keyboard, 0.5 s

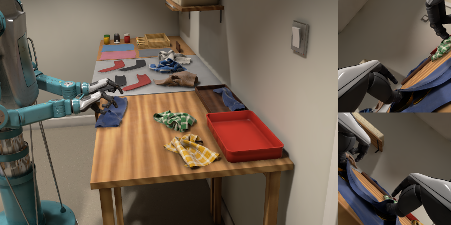R -255 557 1473, 76 62 20, 60 -79 16, 11, tips 15 28 124, 15 65 125, 7 43 74. L -254 557 1653, 78 61 12, -61 79 -9, 11, tips 15 -28 124, 15 -66 125, 6 -43 74. Base. Camera 603, -1 37 93, 100 3 0

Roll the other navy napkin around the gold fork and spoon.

R> a21 s6 L> a22 s3
